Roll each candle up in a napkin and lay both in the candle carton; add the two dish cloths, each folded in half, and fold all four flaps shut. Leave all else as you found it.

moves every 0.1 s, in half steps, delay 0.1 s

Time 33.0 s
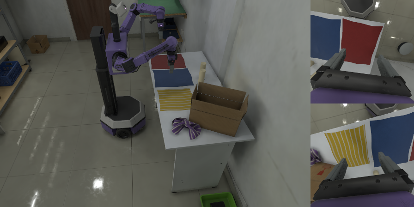C543 R528721586500600500491500600094e456688550 L511711709500600500491500600094e452669768

hold
R506502501498490498500
R515508505494476492500
R524514510490462490500
R528516511489454487500
R530516511489452485500
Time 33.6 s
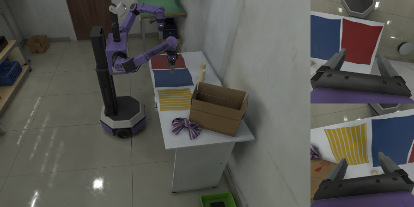C543 R530722587503600498482503598094e456688550 L511711709500600500491500600094e452669768

R530516511489452485500
R532516511489452485500
R532516511487450485500
R532518511487450485500
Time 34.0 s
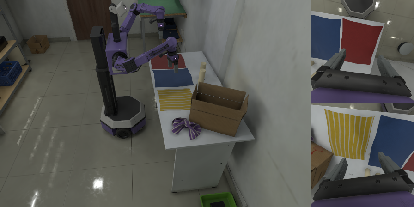C543 R535724588511599493458511590094e458689551 L511711709500600500491500600094e452669768

R530518513487450485500
R530516513489452485500
R530516513489452485500
R530516513489452485500
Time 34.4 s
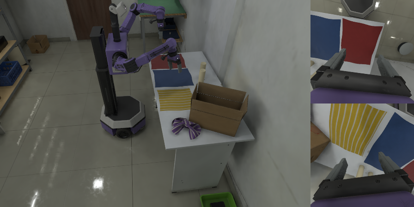C543 R540727590521597491436521574094e459690551 L511711709500600500491500600094e452669768

R530516513489450485500
R530516513489450485500
R530516513487450485500
R530516513487452485500
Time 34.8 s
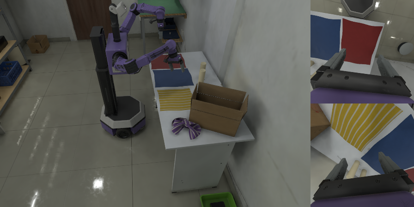C543 R544730592531595492421530553094e459691550 L511711709500600500491500600094e452669768

R528516512487452485500
R527514514489450485500
R527514514489450485500
R527516514489450485500
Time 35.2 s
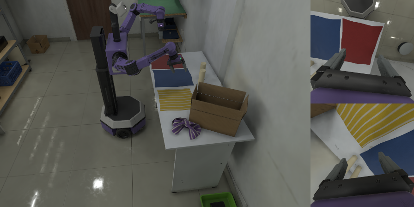C543 R549732594540591495413540529094e459694549 L511711709500600500491500600094e452669768

R528516512489452485500
R528516512485452484500
R526516512481456485500
R526516510475458484500
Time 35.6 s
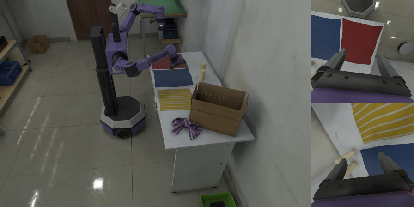C543 R553735596547588501412547502094e459696548 L511711709500600500491500600094e452669768

R526516510471462483500
R527516508467464482500
R527514508466466480500
R527514508464466479500
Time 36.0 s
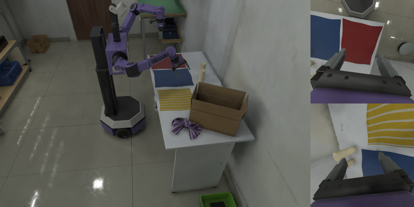C543 R558737598555584500419553476094e460696548 L511711709500600500491500600094e452669768

R527514508464468479500
R526514510463468481500
R526512510465468482500
R524514510465466482500
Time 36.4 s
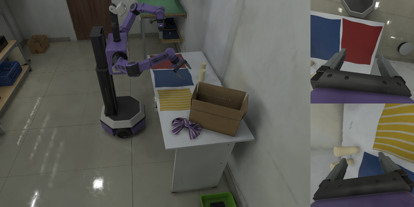C543 R562740599564577495431554452094e462696549 L511711709500600500491500600094e452669768

R524514510465466482500
R524514510464466479500
R524514510464466479500
R524514510464466479500
